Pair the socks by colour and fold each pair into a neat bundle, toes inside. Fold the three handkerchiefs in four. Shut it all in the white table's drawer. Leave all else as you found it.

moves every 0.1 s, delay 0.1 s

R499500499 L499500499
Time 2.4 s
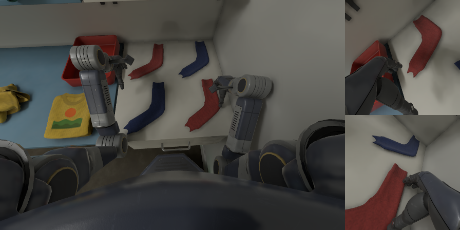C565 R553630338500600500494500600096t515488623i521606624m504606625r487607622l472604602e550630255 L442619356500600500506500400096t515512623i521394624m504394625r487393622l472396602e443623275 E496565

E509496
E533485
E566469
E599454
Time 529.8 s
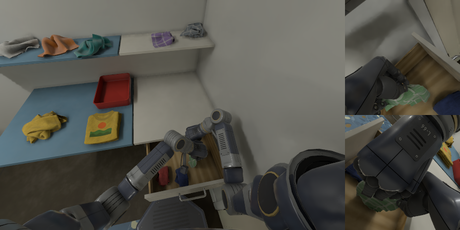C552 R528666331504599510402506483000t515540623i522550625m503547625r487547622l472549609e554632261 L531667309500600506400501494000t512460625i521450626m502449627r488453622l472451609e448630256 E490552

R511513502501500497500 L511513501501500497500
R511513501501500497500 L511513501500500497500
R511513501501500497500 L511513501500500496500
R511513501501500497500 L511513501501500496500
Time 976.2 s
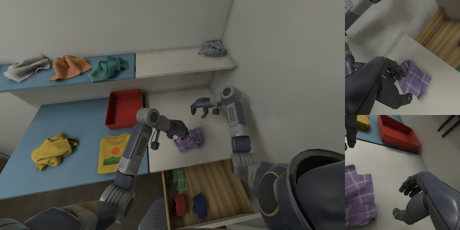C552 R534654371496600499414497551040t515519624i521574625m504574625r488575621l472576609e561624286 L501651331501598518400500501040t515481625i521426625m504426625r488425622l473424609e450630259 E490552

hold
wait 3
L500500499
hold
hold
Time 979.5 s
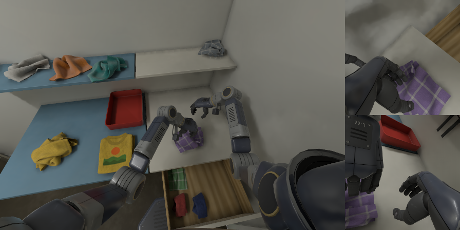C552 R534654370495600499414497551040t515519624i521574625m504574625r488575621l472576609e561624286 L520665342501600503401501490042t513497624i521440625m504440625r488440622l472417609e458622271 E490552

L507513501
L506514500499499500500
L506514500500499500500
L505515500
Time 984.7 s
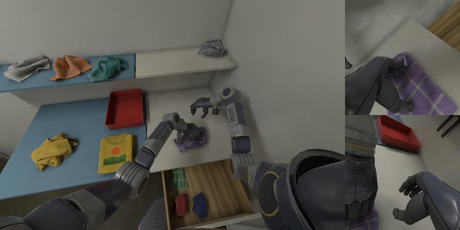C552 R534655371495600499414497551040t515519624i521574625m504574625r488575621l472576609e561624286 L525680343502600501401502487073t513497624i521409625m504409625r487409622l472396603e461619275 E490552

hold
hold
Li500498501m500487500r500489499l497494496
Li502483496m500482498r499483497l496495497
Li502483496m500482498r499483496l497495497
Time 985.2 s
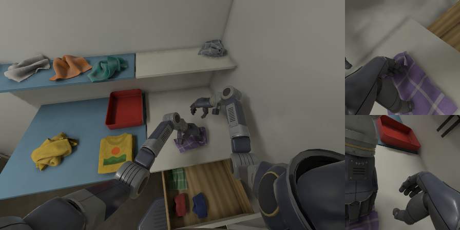C552 R534655371495600499414497551040t515519624i521574625m504574625r488575621l472576609e561624286 L525680344502600501401502487077t513497624i521407626m504403625r487403622l471394601e461619275 E490552

Li502483495m500483496r499484495l498495496
Li501487495m500488497r499489497l498495496
Li500490496m500491498r500492498l498495496
Li500492496m500494499r500494498
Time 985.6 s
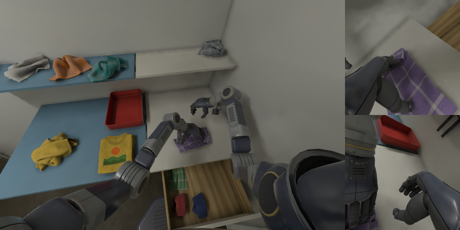C552 R534655371495600499414497551040t515519624i521574625m504574625r488575621l472576609e561624286 L525680344501600501401502487096t513498624i523386619m504382621r486383617l468390598e461619275 E490552

Li500495498m500495500r500494498l499495496
Li500496499m500495500r500494498l499495496
Li500497499m500495500l499496496
Li500497498m500495499
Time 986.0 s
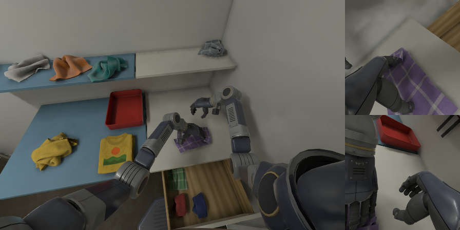C552 R534655371495600499414497551040t515519624i521574625m504574625r488575621l472576609e561624286 L525680344501600501401502487096t513498624i523379616m504376621r486376614l466385594e461619275 E490552

Lm500497499l499497497
hold
hold
hold
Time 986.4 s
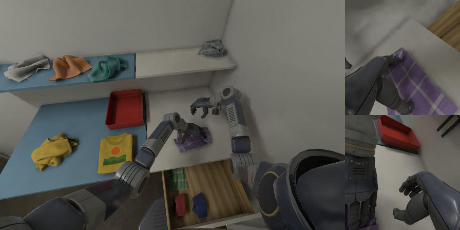C552 R534655371495600499414497551040t515519624i521574625m504574625r488575621l472576609e561624286 L525680344501600501401502487096t513498624i523376615m504372620r486375614l466382592e461619275 E490552

L498498497t499501500
L497495497t499502500
L497491498t499504500
L498488498t500504500
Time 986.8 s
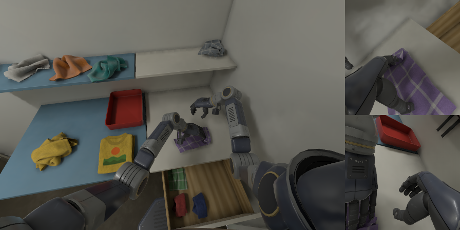C552 R534655371495600499414497551040t515519624i521574625m504574625r488575621l472576609e561624286 L524679343502600501401502487096t512499624i523376615m504372620r486375614l465382592e461620274 E490552

L499487498t500503500
L500487498t500503500
L501489498
hold
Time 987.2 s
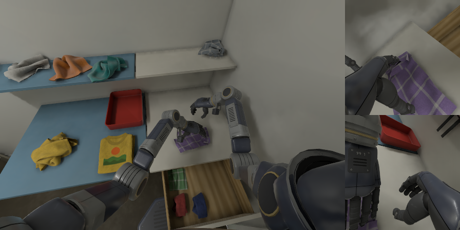C552 R534654371495600499414497551040t515519624i521574625m504574625r488575621l472576609e561624286 L524674343502600501401502487096t512503624i523376615m504372620r486375614l465382592e460620274 E490552

hold
Lt499507498i500503502m500503501r500503502l500501500
Lt498510498i499507504m500516506r502516507l504508507
Lt500499501i499516508m500518507r501517507l504509507
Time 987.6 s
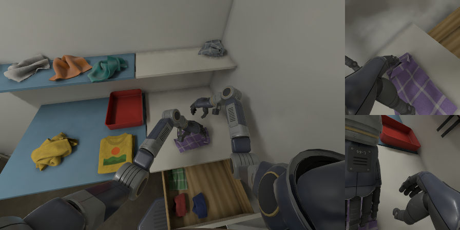C552 R534655370495600499414497551040t515519624i521574625m504574625r488575621l472576609e561624286 L524673343502600501401502487096t511506624i523376615m504372620r486375614l466383592e461620274 E490552

Lt501490502i500517507m499518505r499517506l502513509
Lt502485502i502517506m498518503r497518504l500514508
Li501517505m499518503r498518503l501514507
Lt501496500i500518503m500518501r499518502l502514506
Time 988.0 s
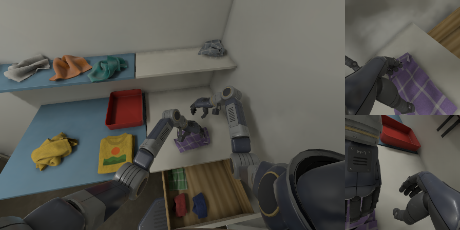C552 R534655370495600499414497551040t515519624i521574625m504574625r488575621l472576609e561624286 L524673343502600501401502487086t512499625i523398624m503398627r485401623l469400604e461620274 E490552

Lt501496500i499518502m500518500r501518500l503512504
Lt501493500i499517501m500517499r502517499l502509502
Lt502491499i499514500m500515499r502517498
Li499513500m501514499r501514498l501504500
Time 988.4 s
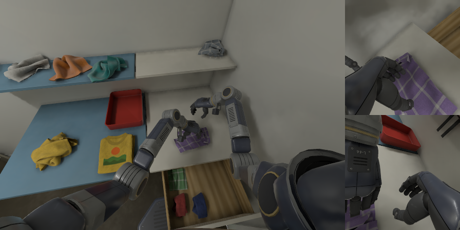C552 R534655370495600499414497551040t515519624i521574625m504574625r488575621l472576609e561624286 L524673343502600501401502487057t513492625i522420627m503420628r486423624l472414609e461620274 E490552

Li499513499m501513498r501513499
Lt500496500i499504499m501503498r501504499
Lt502484500i500510499m500512498r501508499
Li500510499m500510499
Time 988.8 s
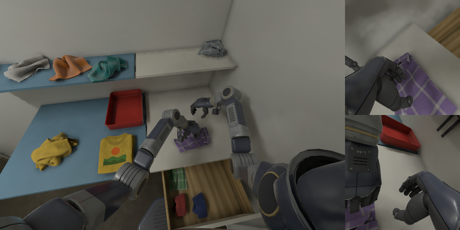C552 R534655370495600499414497551040t515519624i521574625m504574625r488575621l472576609e561624286 L524673343502600501401502487038t514485624i521432626m504433626r487436622l472417609e461620274 E490552

hold
Lr500502500
hold
Li500501500
hold
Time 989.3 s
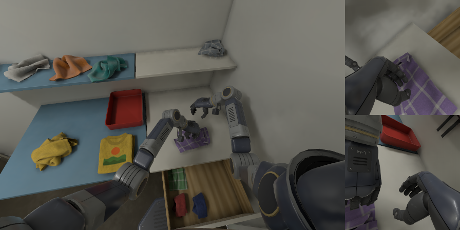C552 R534655370495600499414497551040t515519624i521574625m504574625r488575621l472576609e561624286 L524673343502600501401502487014t516471624i521442625m504443625r488442621l472417609e461620274 E490552

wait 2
L505499497
L511499496
L514500495
L515501495
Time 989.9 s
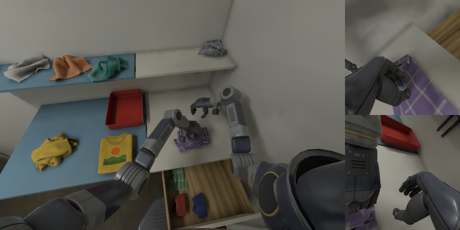C552 R534655370495600499414497551040t515519624i521574625m504574625r488575621l472576609e561624286 L526673342502600501401502487013t517471624i521443625m504443625r488442621l472417609e462619274 E490552

L514502495500500499500
L510504496
L507507498
L504510499
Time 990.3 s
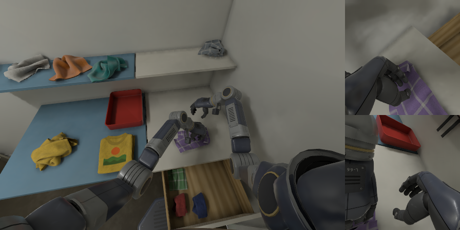C552 R534655371495600499414497551040t515519624i521574625m504574625r488575621l472576609e561624286 L533674341502600500401502487013t516471624i521443625m504443625r488442621l472417609e464618275 E490552

L501511499
L500510498
L499506498
L499501498
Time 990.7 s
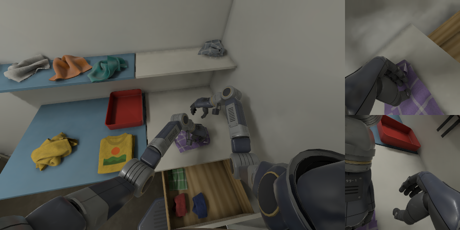C552 R534655370495600499414497551040t515519624i521574625m504574625r488575621l472576609e561624286 L535679341503600500401503487013t516471624i521443625m504443625r488442621l472417609e466617276 E490552

hold
hold
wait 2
L499500498
L499501498
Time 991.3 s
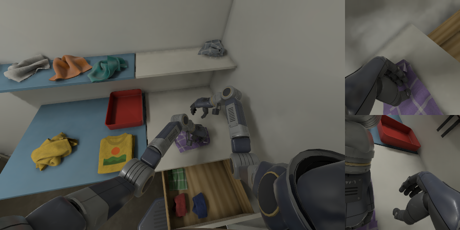C552 R534655370495600499414497551040t515519624i521574625m504574625r488575621l472576609e561624286 L535680341503600501401503487013t516471624i521443625m504443625r488442621l472417609e466617276 E490552

hold
L498501498
hold
hold
L499501498
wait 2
Li500492500m500492500r500492500l502500501
Li499492500m501492499r501490500l502490498
Li499485502m501489501r501485503l500485496
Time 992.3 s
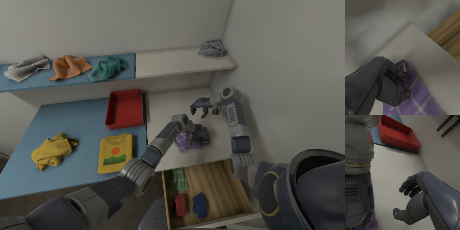C552 R534655371495600499414497551040t515519624i521574625m504574625r488575621l472576609e561624286 L535680341503600501401503487014t517471624i521442625m504442625r488441621l473417609e466616276 E490552

Li499482503m500486503r501483503l499485495
Li500482502m500485503r500483502l497486494
Li500482501m500486502r499485500l497489494
Li500484499m500487500r499486499
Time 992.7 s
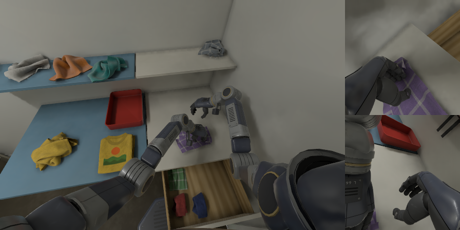C552 R534655371495600499414497551040t515519624i521574625m504574625r488575621l472576609e561624286 L535680341503600501401503487031t517471624i520424628m504426627r489421624l472400604e466616276 E490552

Li501485498m500487499r499487498
Li501487498m500487500r500489498
Lm500486499r500493498l500497498
Lm500490499
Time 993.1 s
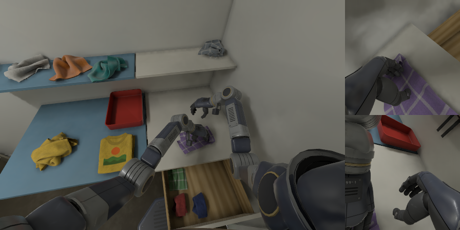C552 R534655371495600499414497551040t515519624i521574625m504574625r488575621l472576609e561624286 L535680341503600501401503487045t516471624i521407627m504414626r488406623l471395602e466617276 E490552

hold
hold
L498502498500500498500
L498503498500500497500
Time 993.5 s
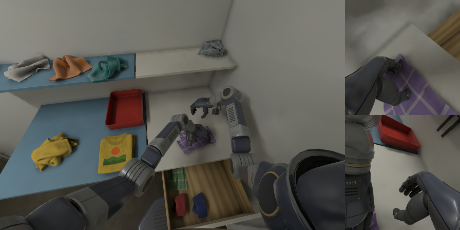C552 R534655371495600499414497551040t515519624i521574625m504574625r488575621l472576609e561624286 L535680341503600501401503487054t516471624i521401626m504402626r488401622l471393601e466616276 E490552

hold
hold
L498503497
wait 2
L498503497500500501500
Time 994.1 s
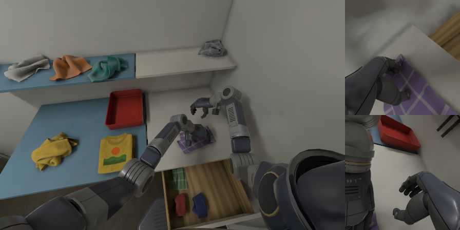C552 R534655371495600499414497551040t515519624i521574625m504574625r488575621l472576609e561624286 L535680342505600501401505487054t517471624i521401626m504402626r488401622l471393601e466617276 E490552

hold
L499503498500500501500
hold
hold
